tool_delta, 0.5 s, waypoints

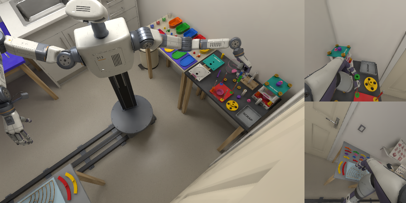R -673 872 312, 0 100 0, 30 0 -95, 96, tips 15 -12 123, 21 106 124, 4 106 125, -13 107 122, -28 104 102. L 528 1059 731, -20 83 -53, -92 2 38, 5, tips 15 -33 124, 16 -61 125, 7 -45 62, -10 -42 56, -22 -42 51. Base. Camera 1276, -5 88 47, 100 6 0

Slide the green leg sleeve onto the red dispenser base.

R500500500 L494500509500499500495t501488496i502511497m500500500r500501500l501501500 B500500500
